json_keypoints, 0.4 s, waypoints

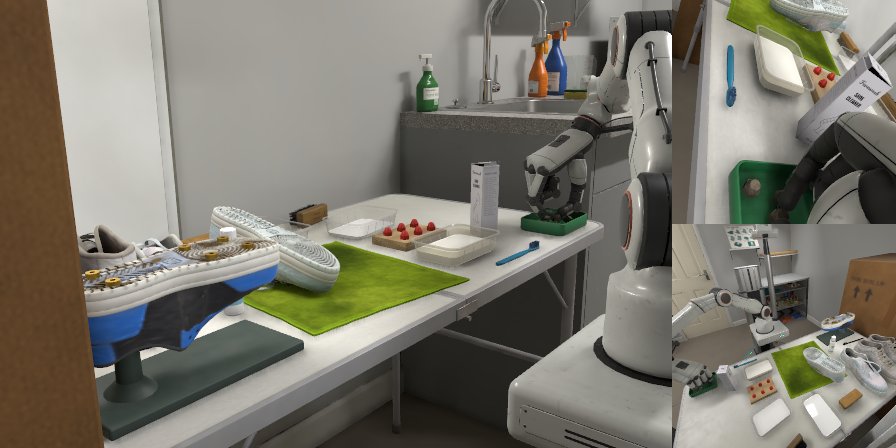R 436 -484 722, 0 0 -100, 54 84 0, 2, tips 24 49 155, 26 81 157, 9 64 89, -14 60 80, -31 59 73. Base. Camera -164 844 1072, 66 -71 -24, -73 -68 -3
{"arm": {"points": [436.5, -484.2, 842.0, 430.1, -493.2, 722.1, 441.8, -474.8, 722.0], "thumb": [24.3, 49.2, 154.7], "index": [25.6, 81.1, 157.1], "middle": [9.4, 63.5, 89.4], "ring": [-14.2, 60.4, 80.0], "little": [-31.3, 59.2, 72.7]}, "base": [0.0, 0.0, 0.000]}

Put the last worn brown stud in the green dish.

{"arm": {"points": [436.7, -484.1, 842.1, 429.1, -494.9, 722.1, 442.8, -473.3, 722.1], "thumb": [24.2, 46.1, 154.6], "index": [25.6, 84.2, 157.1], "middle": [9.4, 62.5, 89.4], "ring": [-14.4, 60.1, 80.1], "little": [-30.7, 58.9, 73.3]}, "base": [0.0, 0.1, 0.000]}
